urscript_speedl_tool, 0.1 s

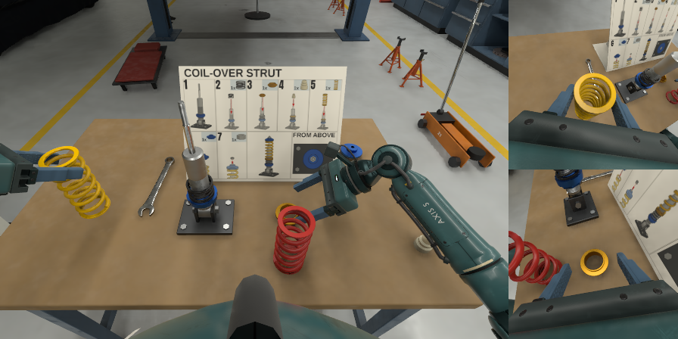R 108 465 356, -73 68 6, 7 -1 100, 84. L -355 321 330, 39 65 65, 86 0 -51, 64. Base. Head 0 45. Camera 521, 0 71 71, 100 0 0

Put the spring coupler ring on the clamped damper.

speedl(in_tool([-0.017, -0.002, 0.077, 0.00, 0.00, 0.00]), a=5) # right
rq_move(60) # right
speedl(in_tool([0.000, 0.000, 0.000, 0.00, 0.00, 0.00]), a=5) # left
rq_move(129) # left
set_base([0.000, 0.000, 0.00])
set_head([0.00, 0.00])
